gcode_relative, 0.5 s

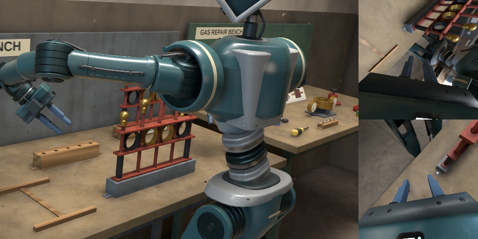R 310 -301 181, -47 35 -81, 60 80 0, 48. L 387 339 238, -52 -58 -62, -39 -49 78, 26. Base. Camera -728 1134 700, 62 -73 -29, -73 -67 12

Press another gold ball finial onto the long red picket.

T1 G91 G1 X-7.1 Y-73.5 Z-82.8 A0.1 B-0.2 C5.2 S47.7
